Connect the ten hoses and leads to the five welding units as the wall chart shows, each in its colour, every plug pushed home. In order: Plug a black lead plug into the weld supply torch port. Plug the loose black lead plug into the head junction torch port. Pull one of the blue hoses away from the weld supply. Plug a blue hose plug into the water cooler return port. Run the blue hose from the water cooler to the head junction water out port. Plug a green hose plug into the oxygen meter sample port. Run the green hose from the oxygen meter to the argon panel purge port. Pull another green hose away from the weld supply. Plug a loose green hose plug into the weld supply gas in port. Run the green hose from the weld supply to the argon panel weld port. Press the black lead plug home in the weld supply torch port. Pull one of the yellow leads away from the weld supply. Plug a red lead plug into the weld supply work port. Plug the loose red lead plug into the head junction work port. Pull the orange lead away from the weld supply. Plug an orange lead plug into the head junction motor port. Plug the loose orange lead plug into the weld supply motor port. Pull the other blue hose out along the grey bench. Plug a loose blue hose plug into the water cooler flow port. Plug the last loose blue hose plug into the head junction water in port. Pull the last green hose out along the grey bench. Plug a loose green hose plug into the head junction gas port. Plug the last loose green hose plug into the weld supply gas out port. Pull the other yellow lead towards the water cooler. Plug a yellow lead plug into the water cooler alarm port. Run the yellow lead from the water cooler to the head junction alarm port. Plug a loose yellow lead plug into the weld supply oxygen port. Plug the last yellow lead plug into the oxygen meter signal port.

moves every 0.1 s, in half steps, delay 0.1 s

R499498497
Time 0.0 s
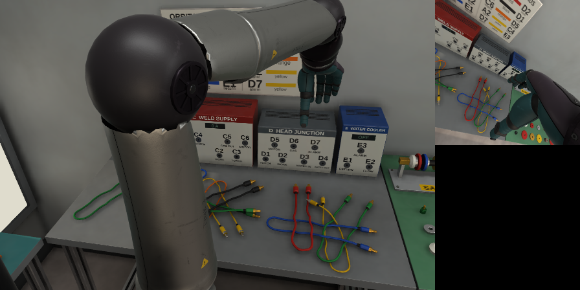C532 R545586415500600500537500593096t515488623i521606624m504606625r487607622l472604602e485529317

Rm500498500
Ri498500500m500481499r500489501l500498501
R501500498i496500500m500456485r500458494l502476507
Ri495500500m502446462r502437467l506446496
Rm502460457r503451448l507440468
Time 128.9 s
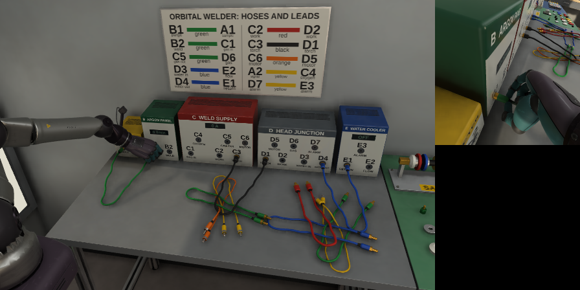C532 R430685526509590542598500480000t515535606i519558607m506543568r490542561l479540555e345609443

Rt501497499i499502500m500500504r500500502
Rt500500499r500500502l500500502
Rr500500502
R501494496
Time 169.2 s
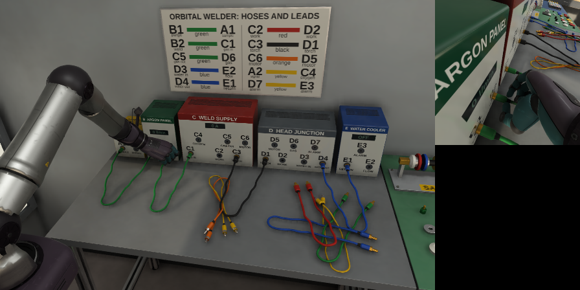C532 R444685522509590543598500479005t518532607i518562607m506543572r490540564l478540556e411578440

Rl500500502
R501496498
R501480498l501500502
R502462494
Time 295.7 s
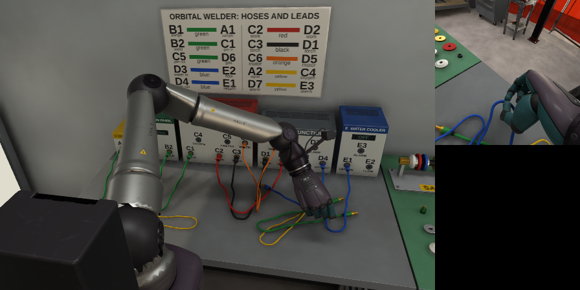C532 R565667418540591511516505401000t518536607i519550609m507545563r490543556l478542551e457586439

R514602431
R511596440494502498500
R507584457
R503568473
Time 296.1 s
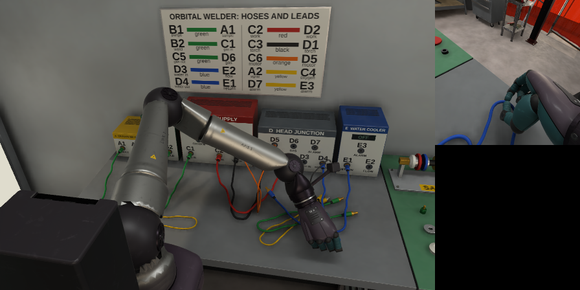C532 R568684407540591507515501401000t518536607i519550609m507545563r490543556l478542551e464596442

R502544487t501510495i502490493
Rt501507497i502493495
hold
hold
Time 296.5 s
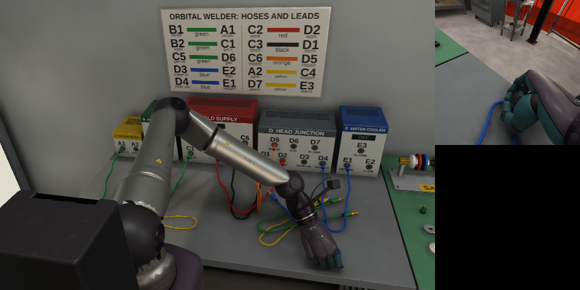C532 R569693404541591506514500401000t518536607i519551609m507545563r490543556l478542551e467602443

hold
hold
Rt500503498i501498497m500500502r500499502l500499501
Rt500497499i499507498m500498507r500499503l501499503
Rt500493500i499514499m500499510r500498508l501498507
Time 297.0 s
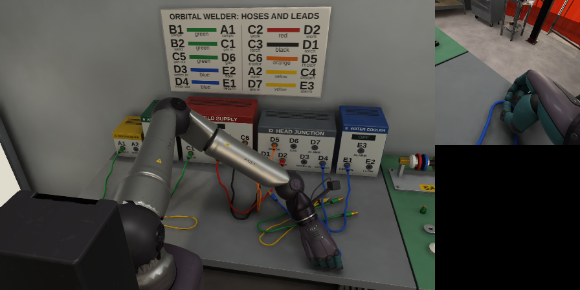C532 R569693404541591506514500401000t518536606i519552608m507545564r490542557l478541551e467602443

Rt500492501i498514500r500499505l501499505
Ri499508501m500500505
Rt500498500r500500502l500500502
hold
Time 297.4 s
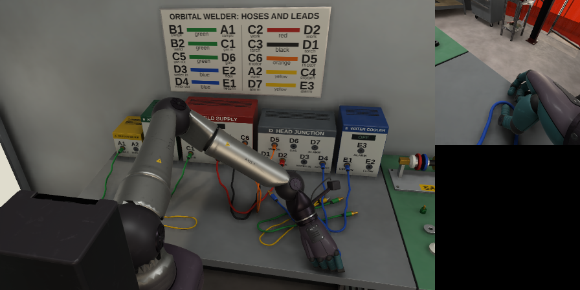C532 R569693404541591506514500401011t518528607i517566608m507544574r490541563l479540557e467602443

R498496499r500500502l500500502
R498480499r500500502
R501460498
R501436498r500499501
R501420498
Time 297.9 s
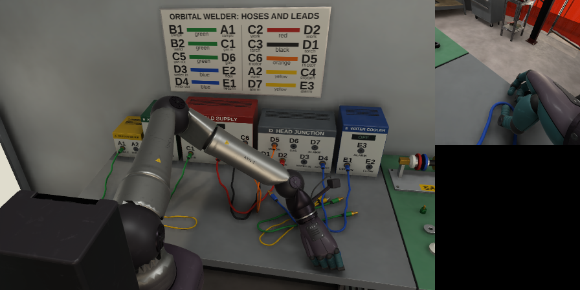C532 R569691404541591506515500401011t518528607i517566608m507543574r490541566l478540559e466600443

R498420499
R499430497
R498454499
hold
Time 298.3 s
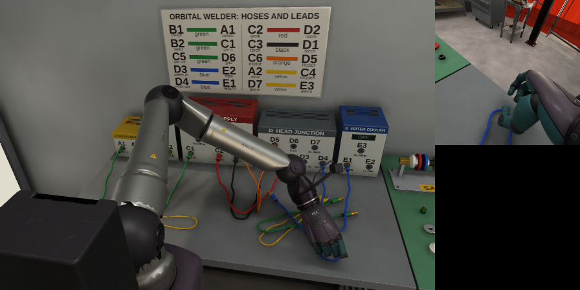C532 R569679404541591506514500401011t518528607i517566608m507543574r490540566l478540559e464592441

hold
hold
hold
R499482497
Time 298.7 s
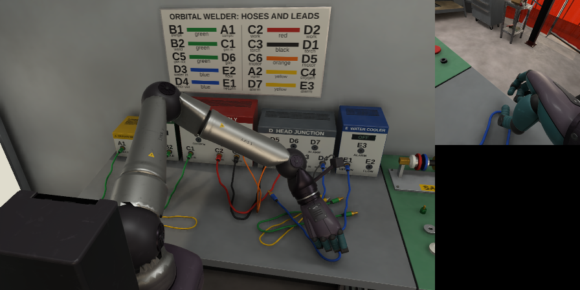C532 R569676404541591506514500401011t518528607i517566608m507543574r490540566l478540559e463591441

R503466492
R513462473
R526472450
R532488440
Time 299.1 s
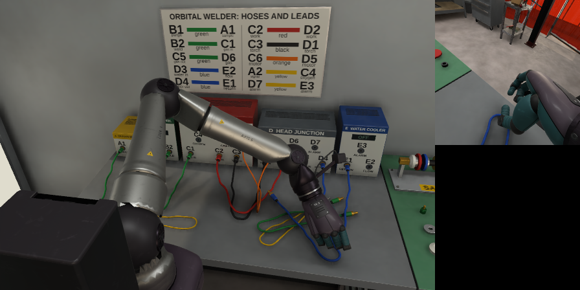C532 R569671402541591506514500401011t518528607i517566608m507543574r490540566l478540559e463588440

R529500445
R519504464
R510502481
hold
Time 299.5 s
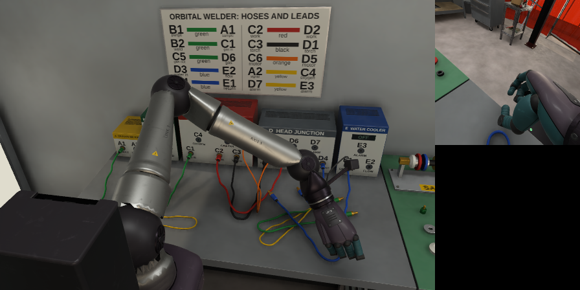C532 R574671394541591506514500401011t518528607i517566608m507543574r490540566l478540559e469586439

hold
hold
B501499500
B505491500
B513479500
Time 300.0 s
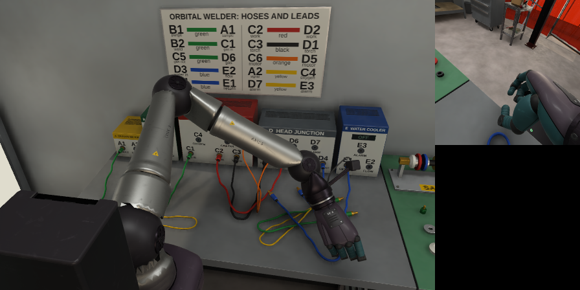C532 R574671394541591506514500401011t518528607i517566608m507543574r490540566l478540559e470586439

B519470500
B520469500
B515477500
hold
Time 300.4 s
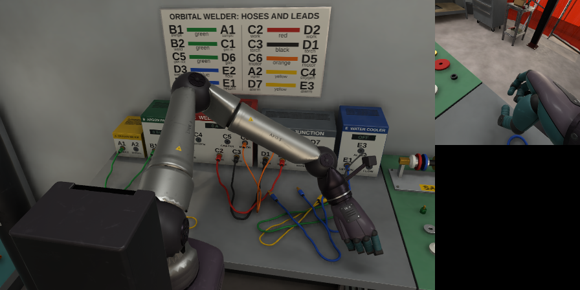C532 R587671398541591506514500401011t518528607i517566608m507543574r490540566l478540559e483586443

hold
hold
hold
hold
